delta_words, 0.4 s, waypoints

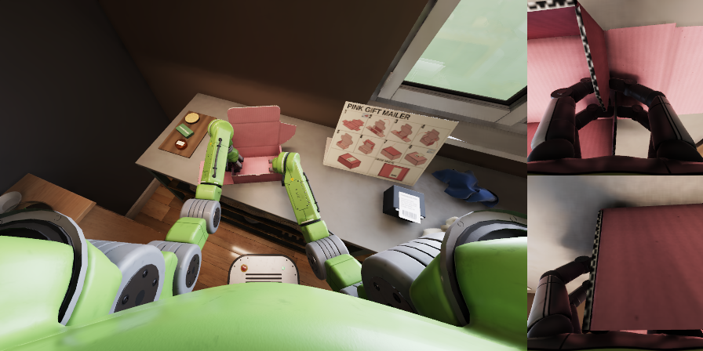R 79 723 473, -3 85 53, -100 0 -6, 5, tips 19 -16 129, 18 5 126, -18 5 130, -18 -15 129. L -154 726 459, 1 100 0, -100 1 2, 0, tips 19 -3 137, 18 -16 143, -18 -8 124, -18 8 125. Base. Head 0 60. Camera 745, 0 87 50, 100 0 0

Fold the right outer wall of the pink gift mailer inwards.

R right 1 down 16 away 1 tipaway 0 close 5t500504498i500497499m500491495r500504498 L left 1 down 1 tipaway 0t500492494i500512495m500509495r500491494 B500500500
